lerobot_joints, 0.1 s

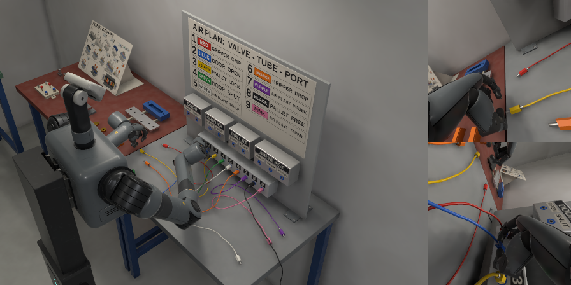R joints 40 8 -59 71 8 -29 -13, 637 158 79, 67 2 -74, 15 98 15, 1, tips 17 33 107, 25 57 109, 6 45 64, -14 43 57. L joints -15 15 9 115 5 -68 23, 449 436 48, 1 -1 -100, -89 -46 0, 9, tips 17 -28 107, 26 -64 109, 6 -44 75, -13 -40 67. Torso joints 762. Base. Camera -335 -1164 1485, 47 61 -63, 79 -61 0
{"right_j1.pos": 39.8, "right_j2.pos": 7.6, "right_j3.pos": -59.1, "right_j4.pos": 71.1, "right_j5.pos": 7.6, "right_j6.pos": -29.4, "right_j7.pos": -13.3, "right_grip.pos": 1, "right_thumb_x.pos": 17.0, "right_thumb_y.pos": 32.8, "right_thumb_z.pos": 107.4, "right_index_x.pos": 24.8, "right_index_y.pos": 56.6, "right_index_z.pos": 109.4, "right_middle_x.pos": 5.6, "right_middle_y.pos": 44.9, "right_middle_z.pos": 63.7, "right_ring_x.pos": -13.6, "right_ring_y.pos": 43.0, "right_ring_z.pos": 56.9, "left_j1.pos": -14.7, "left_j2.pos": 15.4, "left_j3.pos": 9.1, "left_j4.pos": 115.4, "left_j5.pos": 4.6, "left_j6.pos": -68.1, "left_j7.pos": 23.4, "left_grip.pos": 9, "left_thumb_x.pos": 17.0, "left_thumb_y.pos": -28.4, "left_thumb_z.pos": 107.1, "left_index_x.pos": 25.5, "left_index_y.pos": -64.1, "left_index_z.pos": 109.0, "left_middle_x.pos": 5.6, "left_middle_y.pos": -43.6, "left_middle_z.pos": 74.8, "left_ring_x.pos": -13.1, "left_ring_y.pos": -40.2, "left_ring_z.pos": 66.6, "t1.pos": 761.8, "forward.pos": 0.0, "left.pos": 0.0, "turn_left.pos": 0.0}

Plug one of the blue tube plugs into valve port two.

{"right_j1.pos": 35.2, "right_j2.pos": 6.2, "right_j3.pos": -56.6, "right_j4.pos": 69.9, "right_j5.pos": -4.8, "right_j6.pos": -22.8, "right_j7.pos": -13.1, "right_grip.pos": 0, "right_thumb_x.pos": 20.7, "right_thumb_y.pos": 44.0, "right_thumb_z.pos": 102.3, "right_index_x.pos": 23.8, "right_index_y.pos": 43.9, "right_index_z.pos": 101.3, "right_middle_x.pos": 5.6, "right_middle_y.pos": 44.9, "right_middle_z.pos": 63.4, "right_ring_x.pos": -13.5, "right_ring_y.pos": 42.8, "right_ring_z.pos": 57.4, "left_j1.pos": -14.7, "left_j2.pos": 15.3, "left_j3.pos": 9.0, "left_j4.pos": 115.4, "left_j5.pos": 4.5, "left_j6.pos": -68.1, "left_j7.pos": 23.4, "left_grip.pos": 9, "left_thumb_x.pos": 16.8, "left_thumb_y.pos": -28.1, "left_thumb_z.pos": 107.4, "left_index_x.pos": 25.7, "left_index_y.pos": -63.6, "left_index_z.pos": 108.5, "left_middle_x.pos": 5.6, "left_middle_y.pos": -43.7, "left_middle_z.pos": 74.4, "left_ring_x.pos": -13.2, "left_ring_y.pos": -40.2, "left_ring_z.pos": 66.2, "t1.pos": 762.0, "forward.pos": 0.0, "left.pos": 0.0, "turn_left.pos": 0.0}
